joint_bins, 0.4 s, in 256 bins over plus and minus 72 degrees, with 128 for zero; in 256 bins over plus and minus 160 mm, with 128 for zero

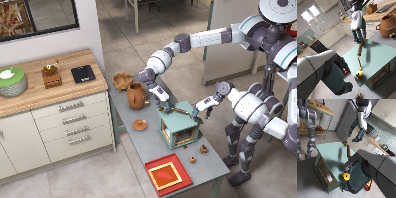R joints 85 29 -79 67 114 -82 -84, 736 -81 226, 0 1 -100, -46 89 1, 34, tips 21 30 153, 34 85 154, 9 85 154. L joints 68 53 -67 131 41 -84 64, 564 132 263, 0 1 -100, -99 13 0, 40, tips 22 -28 153, 33 -88 154, 9 -88 155. Torso joints 558. Base. Camera 1320 1166 1514, -27 -70 -66, -93 37 -1

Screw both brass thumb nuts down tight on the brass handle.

134 107 119 103 120 84 57 45 128 135 128 128 121 128 128 124 128 128 128 128 129 128 127 128 85 128 128 128 128 128 128 128 128 128 128 128 128 128
